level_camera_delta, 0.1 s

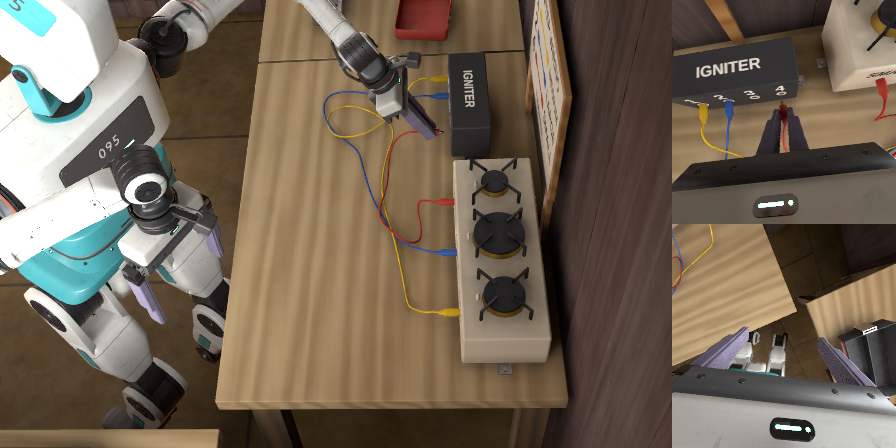R -336 1112 721, 0 100 0, -57 0 -82, 128. L 60 1376 1234, 50 87 -2, -4 0 -100, 12. Base. Camera 1430, -8 80 59, 100 10 0

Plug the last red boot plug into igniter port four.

L505499499500500500488 B500500500
